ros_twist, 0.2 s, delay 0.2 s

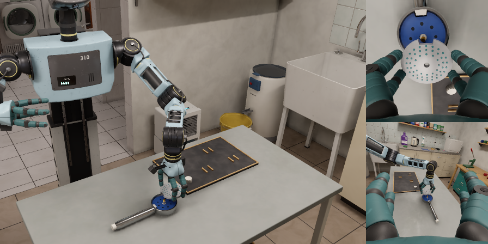R 436 -172 400, 20 98 -7, 97 -18 18, 112, tips 19 -66 131, 19 66 131, -19 66 131, -19 -66 131. L 558 207 69, -1 0 -100, -100 -7 1, 73, tips 19 44 131, 19 -45 131, -19 -45 131, -19 44 131. Base. Camera 1518 -270 932, -77 41 -48, 45 89 3

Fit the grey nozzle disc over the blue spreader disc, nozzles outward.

right_twist: {linear: {x: 0.000, y: 0.000, z: 0.000}, angular: {x: 0.00, y: 0.00, z: 0.00}}
right_gripper: {position: 0.112}
right_thumb: {thumb_x: 0.000, thumb_y: 0.000, thumb_z: 0.000}
right_index: {index_x: 0.000, index_y: 0.000, index_z: 0.000}
right_middle: {middle_x: 0.000, middle_y: 0.000, middle_z: 0.000}
right_ring: {ring_x: 0.000, ring_y: 0.000, ring_z: 0.000}
left_twist: {linear: {x: 0.000, y: 0.000, z: 0.000}, angular: {x: 0.00, y: 0.00, z: 0.00}}
left_gripper: {position: 0.058}
left_thumb: {thumb_x: 0.000, thumb_y: 0.000, thumb_z: 0.000}
left_index: {index_x: 0.000, index_y: 0.000, index_z: 0.000}
left_middle: {middle_x: 0.000, middle_y: 0.000, middle_z: 0.000}
left_ring: {ring_x: 0.000, ring_y: 0.000, ring_z: 0.000}
cmd_vel: {linear: {x: 0.000, y: 0.000}, angular: {z: 0.00}}
